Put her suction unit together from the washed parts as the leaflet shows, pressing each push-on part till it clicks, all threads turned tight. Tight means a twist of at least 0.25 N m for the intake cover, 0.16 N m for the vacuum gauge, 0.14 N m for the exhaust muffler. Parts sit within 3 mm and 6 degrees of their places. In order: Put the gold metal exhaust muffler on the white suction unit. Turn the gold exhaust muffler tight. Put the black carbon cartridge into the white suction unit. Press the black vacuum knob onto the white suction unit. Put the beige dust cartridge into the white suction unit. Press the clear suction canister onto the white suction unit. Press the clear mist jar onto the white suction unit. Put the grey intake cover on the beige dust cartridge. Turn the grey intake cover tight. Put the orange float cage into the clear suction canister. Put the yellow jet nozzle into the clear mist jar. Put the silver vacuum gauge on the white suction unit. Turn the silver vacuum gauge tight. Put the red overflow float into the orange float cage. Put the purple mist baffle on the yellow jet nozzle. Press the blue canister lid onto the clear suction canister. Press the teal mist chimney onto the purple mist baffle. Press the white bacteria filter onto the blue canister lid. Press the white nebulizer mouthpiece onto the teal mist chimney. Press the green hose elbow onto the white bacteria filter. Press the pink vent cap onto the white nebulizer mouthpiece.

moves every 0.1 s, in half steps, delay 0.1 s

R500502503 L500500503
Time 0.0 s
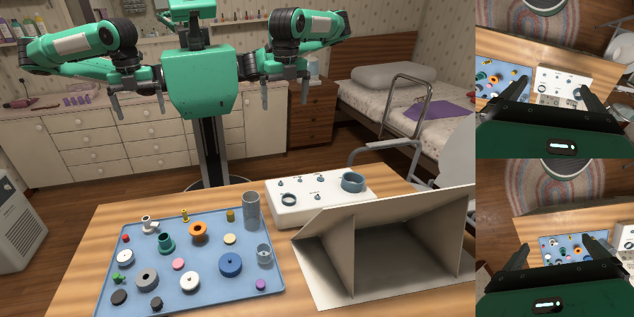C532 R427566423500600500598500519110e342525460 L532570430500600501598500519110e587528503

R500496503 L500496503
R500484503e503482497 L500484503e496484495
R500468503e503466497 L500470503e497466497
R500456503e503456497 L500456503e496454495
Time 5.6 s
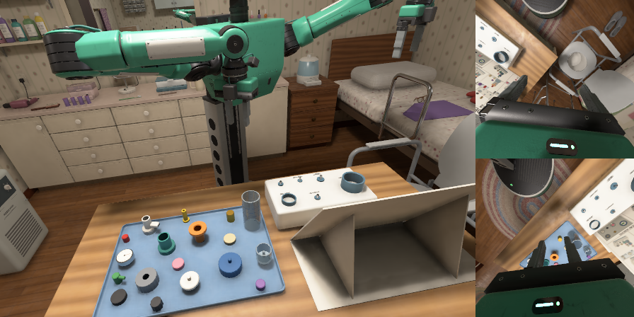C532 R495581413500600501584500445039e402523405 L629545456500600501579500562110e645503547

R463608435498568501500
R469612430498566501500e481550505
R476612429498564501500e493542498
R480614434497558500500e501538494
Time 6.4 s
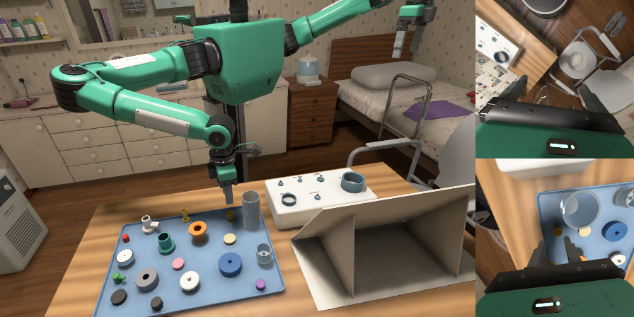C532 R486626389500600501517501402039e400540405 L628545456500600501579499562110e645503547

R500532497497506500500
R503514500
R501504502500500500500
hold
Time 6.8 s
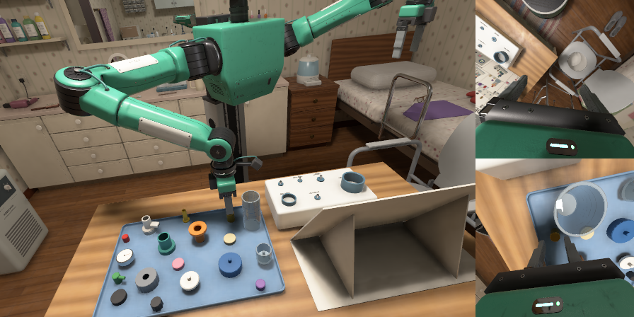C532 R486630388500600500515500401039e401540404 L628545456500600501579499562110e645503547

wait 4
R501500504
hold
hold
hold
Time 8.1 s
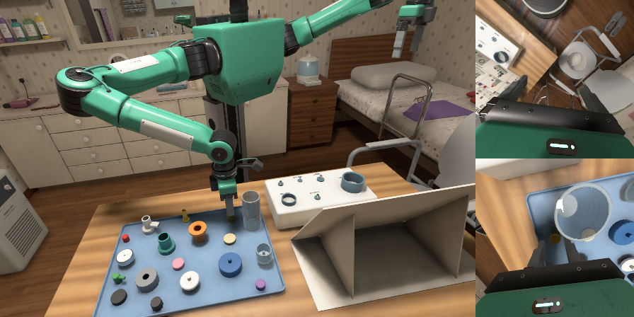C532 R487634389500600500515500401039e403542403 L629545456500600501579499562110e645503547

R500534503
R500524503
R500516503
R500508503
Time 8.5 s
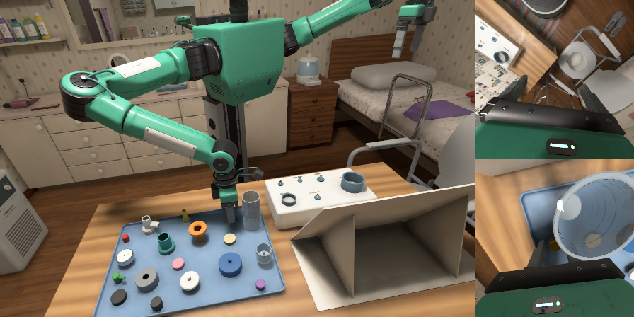C532 R487640388500600500515500401039e404544402 L628545456500600501579499562110e645503547

hold
hold
R501500502500502500476
hold
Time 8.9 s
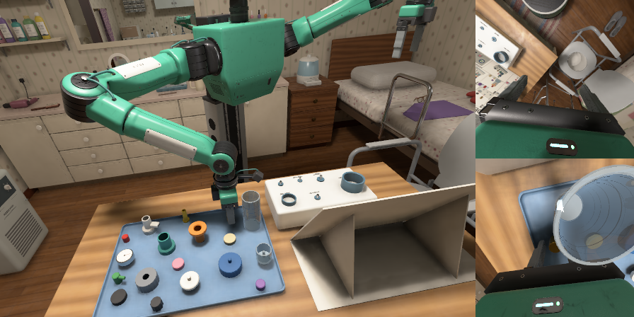C532 R487640388500600500514500401029e404544402 L628545456500600501579499562110e645503547

hold
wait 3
R500494503
R500484503
R498456501
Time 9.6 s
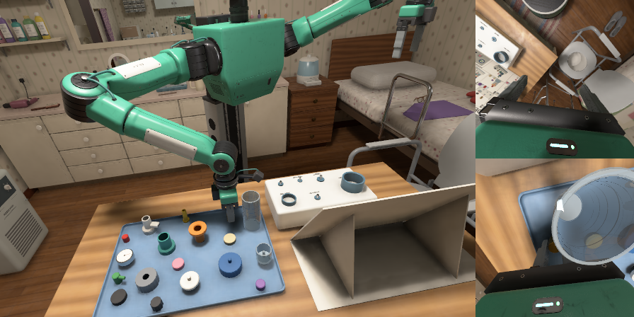C532 R487639388500600500514500401024e404544402 L629545456500600501579499562110e645503547

R498428501
R501400502
R503386503500496500500
R515388503500484500500e494474505
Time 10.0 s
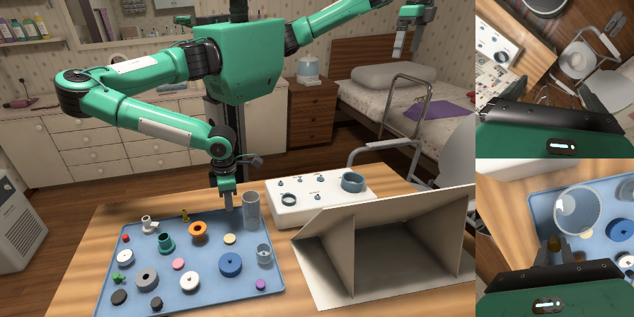C532 R487622388500600500514500401024e398541406 L628545456500600501579499562110e645503547

R531402500500470500500e521468488
R564426500498454501500
R591450501501444502500
R605474500501438502500
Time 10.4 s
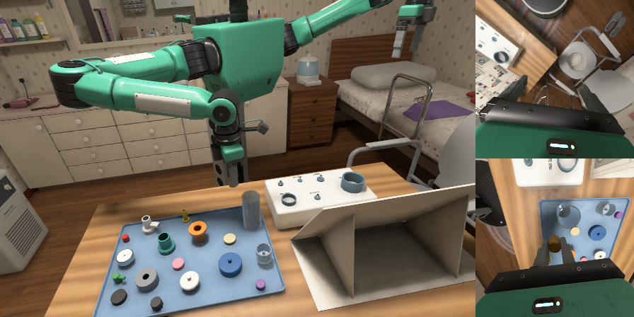C532 R496603388500600500539499408024e408534400 L628545456500600501579499562110e645503547

R605490500500434500500
R604502501499432498500e604480460
R602506502500432497500e604482467
R602514502500434497500
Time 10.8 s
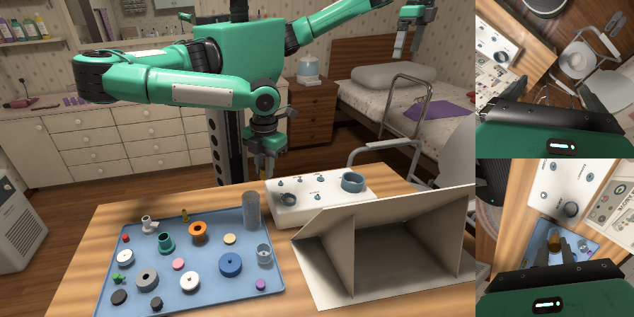C532 R519601388499600500578501438024e430530391 L629545456500600501579499562110e645503547

R604520501499434498500
R604528501499438498500
R601536501499442498500
R582540500499454498500
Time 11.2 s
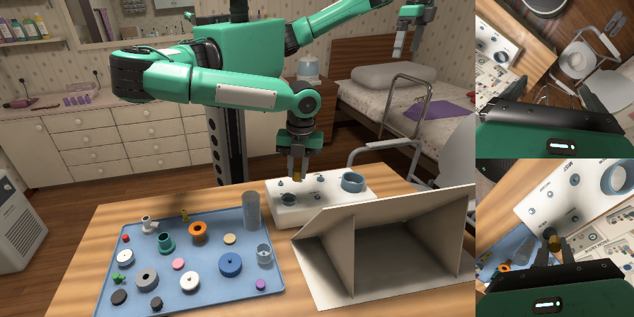C532 R541606388500600500598500480024e453532388 L629545456500600501579499562110e645503547

R560538501499468498500
R528532500499484498500
R506522501499494498500
R496512501
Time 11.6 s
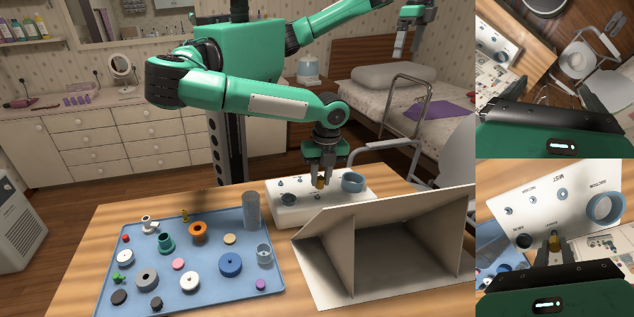C532 R552613388500600500600500501024e462536387 L629545456500600501579500562110e645503547

hold
hold
hold
hold
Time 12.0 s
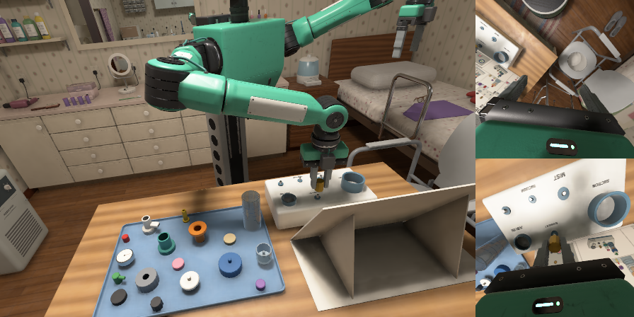C532 R552614388500600500600500501024e461536387 L629545456500600501579500562110e645503547

hold
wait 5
R498508501
R497516503
R497524503e513504500
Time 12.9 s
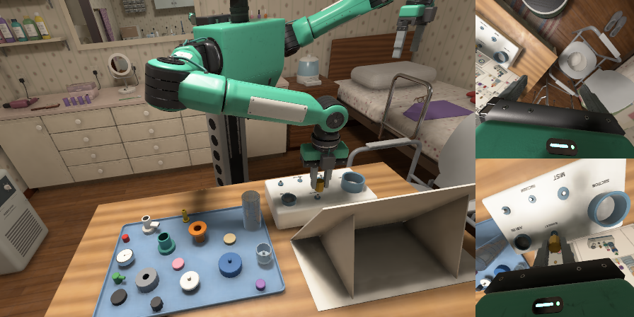C532 R552615388500600500600500501024e461537387 L629545456500600501579500562110e645503547

R497528503
R500526503
R500520503500508500500
R498510501500544500500
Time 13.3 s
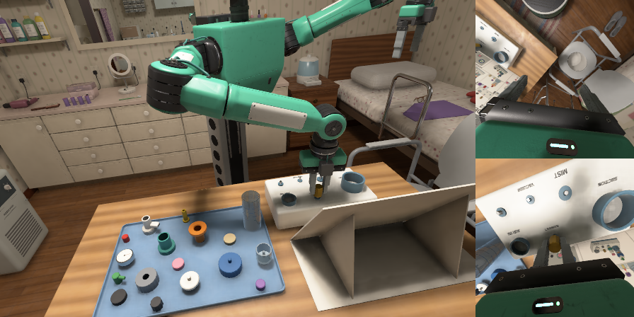C532 R552620388500600500600500500024e462538387 L629545456500600501579500562110e645503547

R498508501500584500500
R498508501500606500500
R498508501500610500500e506498501
R498508501500610500500e508494501
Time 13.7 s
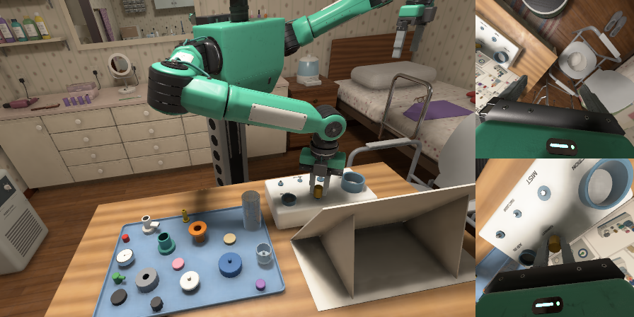C532 R552620388500600500582500443024e463538387 L629545456500600501579500562110e645503547

R498508501500610500500e506496501
R500506500500610500500e506498501
R500506500500610500500
R500506500500610500500
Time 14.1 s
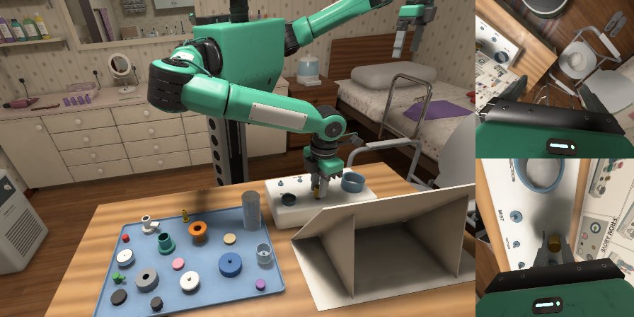C532 R552620388500600500517500401024e463537387 L629545456500600501579500562110e645503547

R499506498500610500500e503496500
R499506498500610500500
R499504498500610500500
R499504498500610500500e506496501
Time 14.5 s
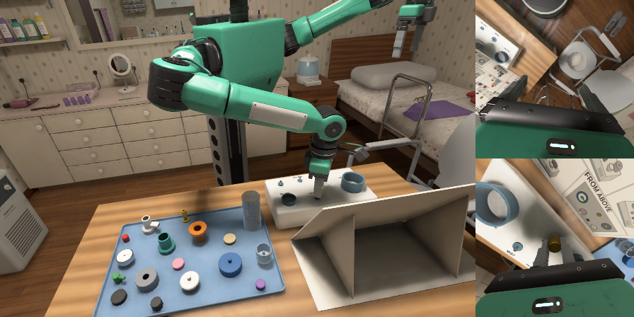C532 R552620388500600500441500419024e463537387 L629545456500600501579500562110e645503547

R497504500500610500500
R497504500500610500500
R497504500500610500500e506496501
R497502500500610500500
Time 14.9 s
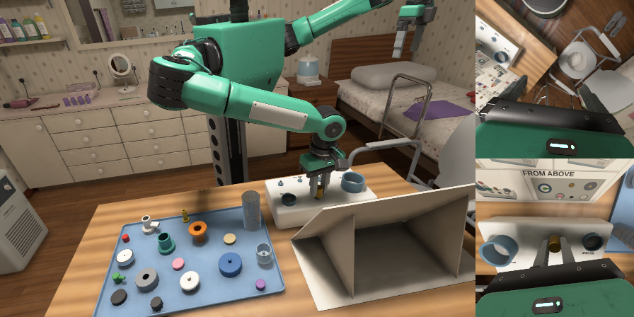C532 R552620388500600500401500487024e463535387 L629545456500600501579500562110e645503547

R497502500500610500500
R497502500500610500500e508494501
R497502500500606500500
R497502500500580500500
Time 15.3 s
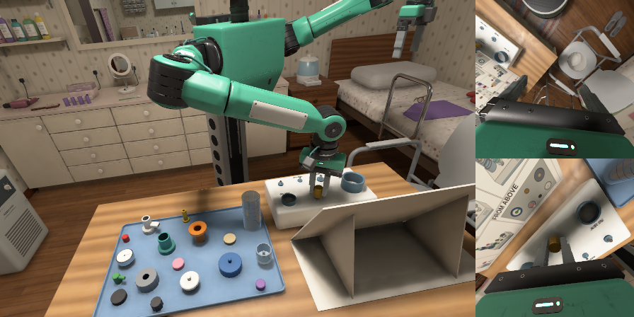C532 R552620388500600500422500562024e464534388 L629545456500600501579500562110e645503547

R497502500500554500500
R497502500500528500500
hold
hold
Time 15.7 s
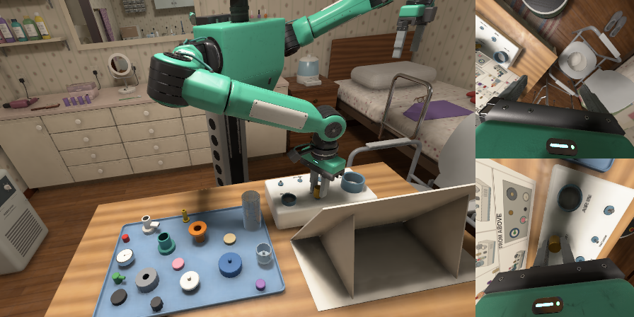C532 R552620388500600500448500585024e464534388 L629545456500600501579500562110e645503547

R497502500500500500510
hold
hold
R500500503
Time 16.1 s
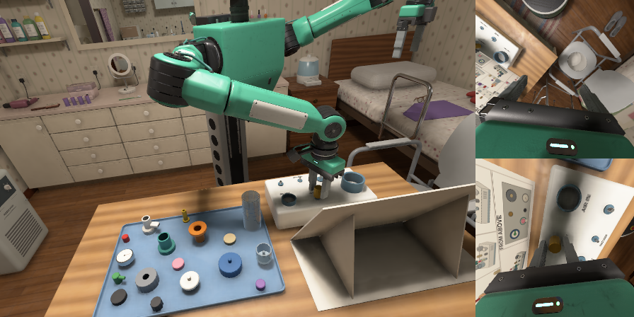C532 R552620388500600500448500585034e464534388 L629545456500600501579500562110e645503547

R500500503500490500500
R500500503500450500500e508496501
R498500501500406500500
R498500501500384500500
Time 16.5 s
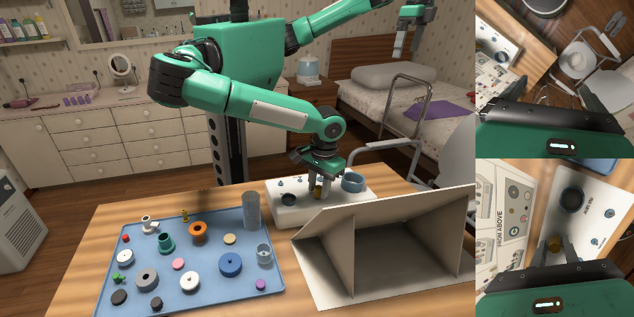C532 R552620388500600500428500570034e464534388 L629545456500600501579500562110e645503547

R498502501500382500500
R498502501500380500500
R498500501502380499500e503502500
R498500501502380499500
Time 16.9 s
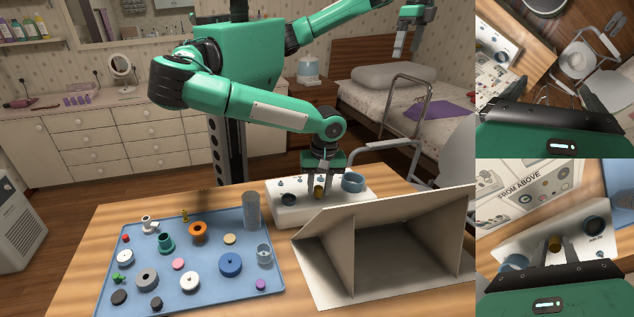C532 R552620388500600500401500489034e463536387 L629545456500600501579500562110e645503547

R500500500499380498500
R498502501499378498500
R500500503500380500500e500502500
R500502503500380500500
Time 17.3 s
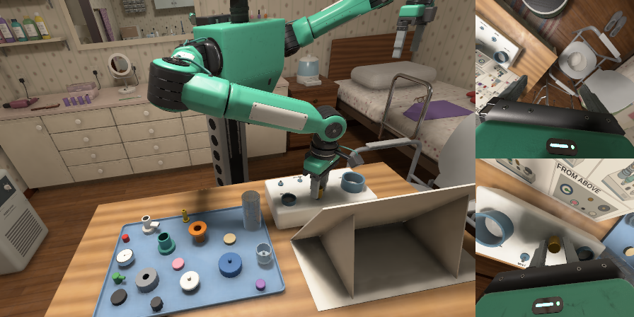C532 R552620388500600500446500416034e463537387 L629545456500600501579500562110e644503547

R500502503500380500500
R498502501502380499500e500500500
R497500500502380499500
R498500501500378500500
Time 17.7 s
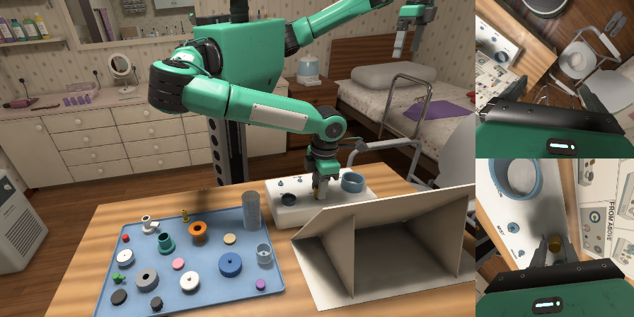C532 R552620388500600500531500405034e463537387 L629545456500600501579500562110e645503547

R498502501500380500500
R500500503500380500500e500502500
R498500501499380498500
R498500501502380499500
